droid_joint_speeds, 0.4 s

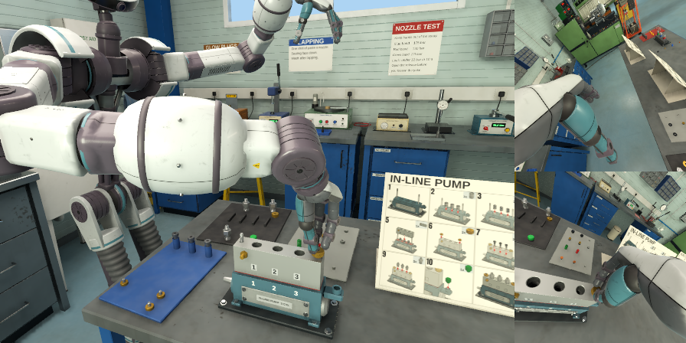R joints 86 48 -83 76 110 -59 -53, 774 -254 197, 1 -1 -100, 32 95 0, 7, tips 22 44 154, 34 71 155, 9 71 155. L joints 107 61 -58 106 71 -106 51, 635 370 638, -1 0 -100, -96 -27 1, 119, tips 21 14 152, 30 -130 154, 6 -130 154. Torso joints 556. Base. Camera 873 -817 540, -36 88 -32, 93 37 -3

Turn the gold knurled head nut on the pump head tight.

[0.05, -0.54, 0.08, -0.88, 0.22, -1.29, -1.87, 0.94, 0.000, 0.000, 0.000, 0.000, 0.000, 0.000, 0.000, 0.000, 0.000, -0.01, 0.00, 0.00, 0.00, 0.00, 0.00, 0.00, 0.00, 0.000, 0.000, 0.000, 0.000, 0.000, 0.000, 0.000, 0.000, 0.000, 0.002, 0.000, 0.000, 0.000]
